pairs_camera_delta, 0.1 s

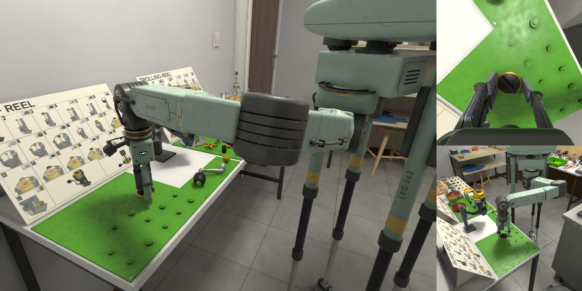R -195 112 688, 0 91 41, 41 37 -83, 47. Base. Camera 431, 1 -91 -41

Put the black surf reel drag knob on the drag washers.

position x=+6 y=-47 z=-5 rotation rx=+0.0 ry=-5.0 rz=-2.2 grip=-4 | base forward=+0 left=+0 turn_left=+0.0
